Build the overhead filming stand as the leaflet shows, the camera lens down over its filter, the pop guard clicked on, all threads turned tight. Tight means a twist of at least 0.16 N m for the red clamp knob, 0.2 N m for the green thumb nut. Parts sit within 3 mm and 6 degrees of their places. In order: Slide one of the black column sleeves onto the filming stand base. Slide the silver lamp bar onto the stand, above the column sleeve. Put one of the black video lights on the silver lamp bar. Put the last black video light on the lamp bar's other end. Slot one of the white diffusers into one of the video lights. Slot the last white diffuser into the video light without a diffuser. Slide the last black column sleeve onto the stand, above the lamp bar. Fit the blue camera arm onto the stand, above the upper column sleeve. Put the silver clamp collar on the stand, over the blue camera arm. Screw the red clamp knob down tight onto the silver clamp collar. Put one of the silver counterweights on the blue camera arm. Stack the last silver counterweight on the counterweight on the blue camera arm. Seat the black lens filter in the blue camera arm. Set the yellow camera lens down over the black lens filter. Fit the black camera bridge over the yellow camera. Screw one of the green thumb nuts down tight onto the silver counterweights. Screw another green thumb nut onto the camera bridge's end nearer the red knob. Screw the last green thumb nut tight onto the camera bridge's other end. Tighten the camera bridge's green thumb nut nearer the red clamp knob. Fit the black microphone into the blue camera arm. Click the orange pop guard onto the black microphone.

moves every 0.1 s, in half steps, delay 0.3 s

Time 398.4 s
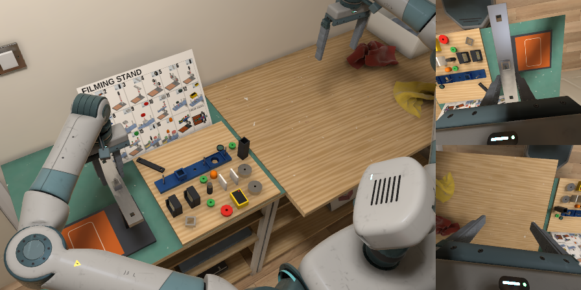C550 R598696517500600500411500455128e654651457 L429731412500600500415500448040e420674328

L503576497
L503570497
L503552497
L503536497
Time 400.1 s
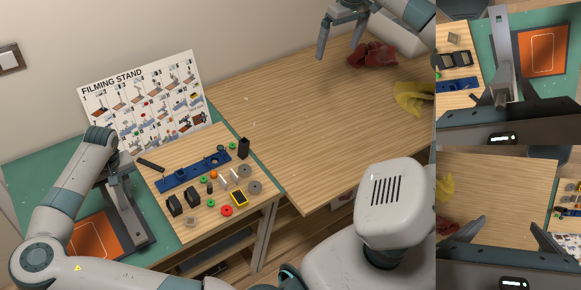C550 R598696517500600500411500455128e654651457 L429754412500600500414500448052e418683327

L504414498
L508388499e510452513
L511374500e512444514
L513366501e515440515
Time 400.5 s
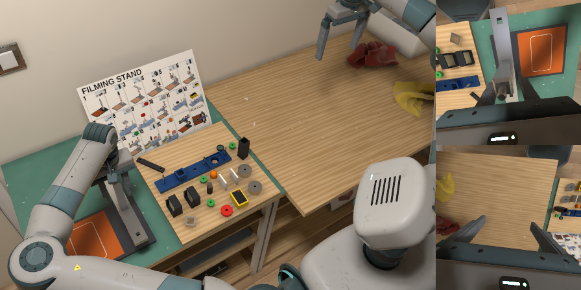C550 R598696517500600500411500455128e654651457 L429748412500600500414500448052e419681327

L520368501
L543380504
L565404506
L586462508
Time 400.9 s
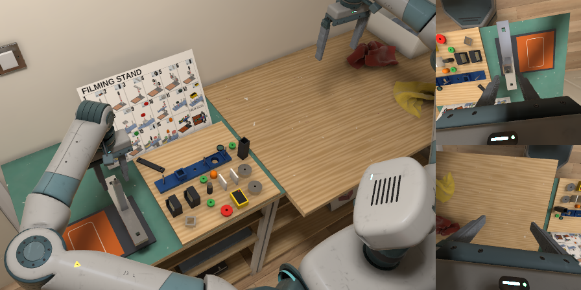C550 R598696517500600500410500455128e654651457 L431727412500600500414500448052e421671328

L593522509500500500488
L587574507e501520528
L577600507e498530527
L569612504e498534527
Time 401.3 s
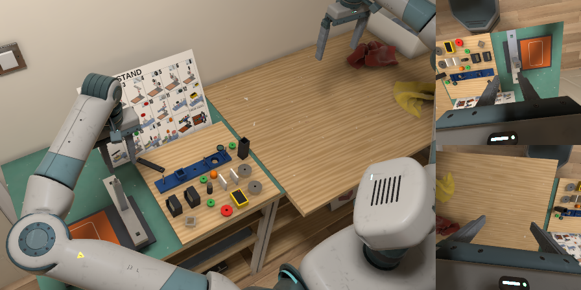C550 R598696517500600500411500455128e654651457 L442714414500600500415500448052e423666333

L566616503
L564616504
L562614505
L558608504
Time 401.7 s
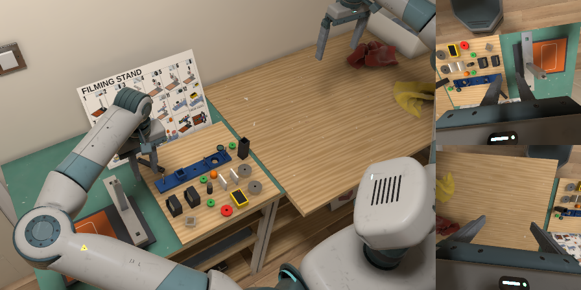C550 R598696517500600500411500455128e654651457 L455731415499600500415500448040e423671337

L554598504
L540574503e507528534
L529550501e505518524
L514524498
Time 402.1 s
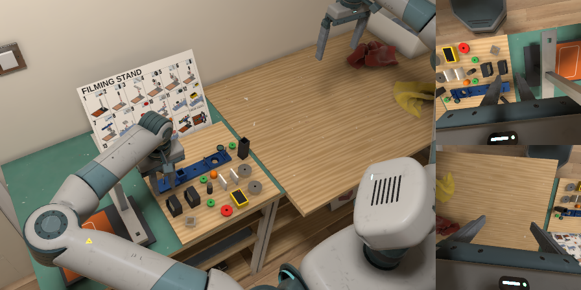C550 R598696517500600500411500455128e654651457 L466751416500600500415500448040e423679343

hold
hold
hold
hold
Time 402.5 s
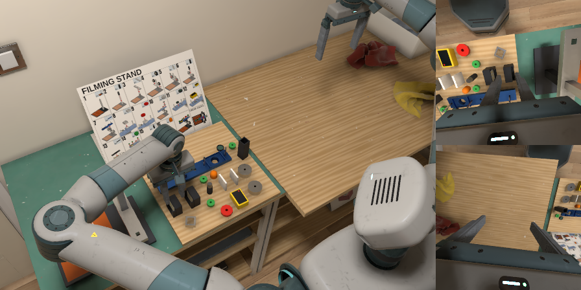C550 R598696517500600500411500455128e654651457 L470760417500600500414500448040e423681346

hold
L500498500
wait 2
L499498498
hold
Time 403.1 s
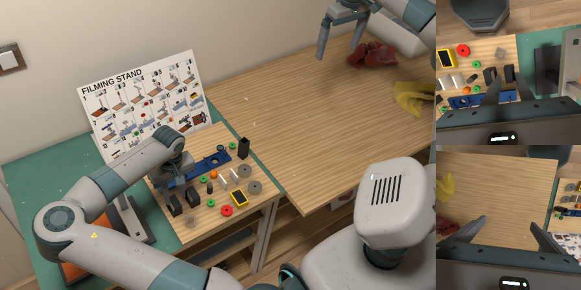C550 R598696517500600500411500455128e654651457 L470760417500600500415500448040e423681346

hold
L499508498
L499520498500498500500
L499536498
L499544498
L501544497
L501536497
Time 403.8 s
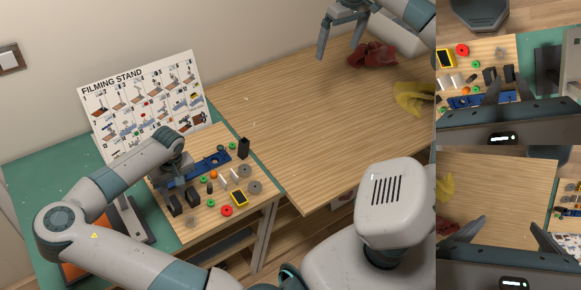C550 R598696517500600500411500455128e654651457 L470762417500600500415500448040e423683346

L501522497
hold
hold
hold
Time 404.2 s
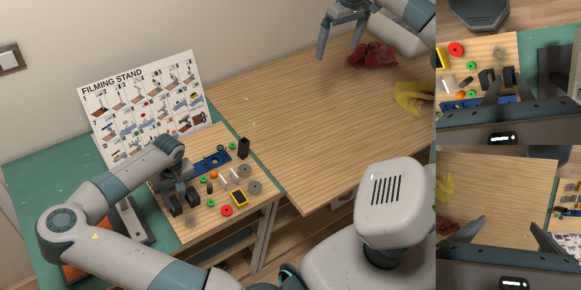C550 R598696517500600500411500455128e654651457 L470769417500600500415500447040e423687346

L501498497500500500460
hold
hold
hold
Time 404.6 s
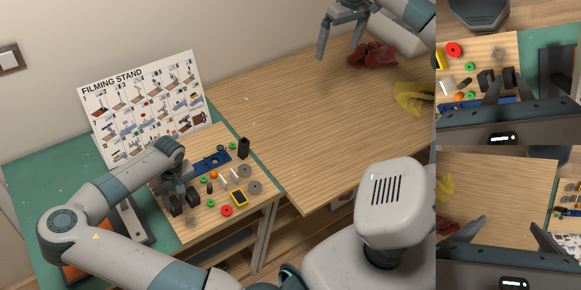C550 R598696517500600500411500455128e654651457 L470770417500600500415500447038e423687346

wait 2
L500486500
L496468500
L482440503
L461418505
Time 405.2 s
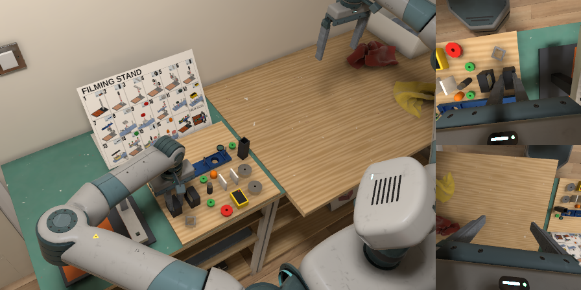C550 R598696517500600500410500455128e654651457 L470770417500600500415500447023e423687346

L435408510e496460474
L412408512e497458473
L398412516
L390416517
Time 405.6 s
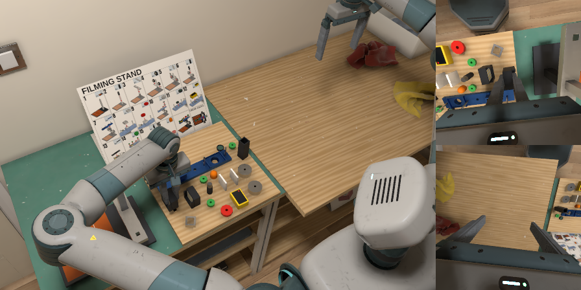C550 R598696517500600500411500455128e654651457 L464758418500600500415501447023e422682343

L384426518
L379440517
L380464519
L387486519
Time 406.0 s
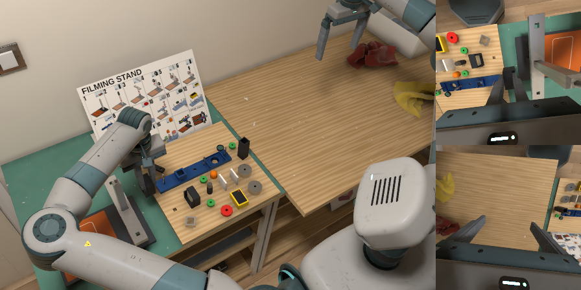C550 R598696517500600500410500455128e654651457 L446743421501600500415501447023e422677339

L411504515502502504500
L441510509e503502512
L469508504e503500512
hold
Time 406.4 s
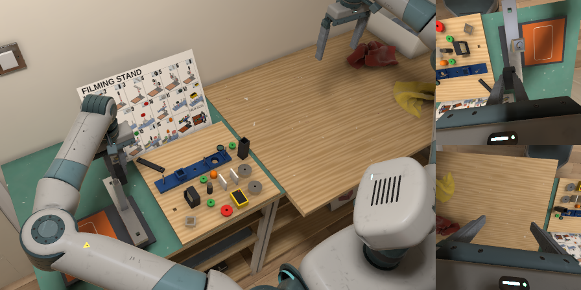C550 R598696517500600500411500455128e654651457 L426739425501600500415501448023e422677339

hold
hold
hold
L502506499
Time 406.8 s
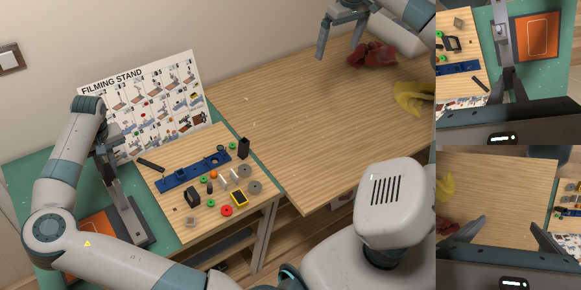C550 R598696517500600500410500455128e654651457 L422741425500600500414500448023e422677339

L504512498
L504516498
L501518497
L501520497
L501522497
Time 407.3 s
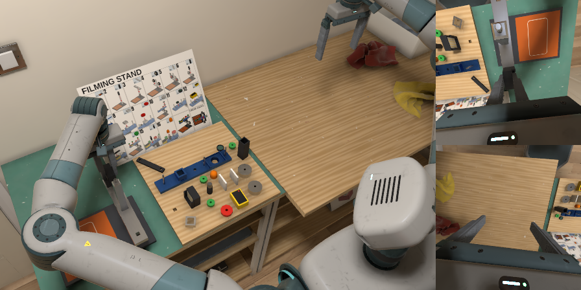C550 R598696517500600500411500455128e654651457 L422742426500600501414500448023e422678339

hold
L502506499
hold
hold
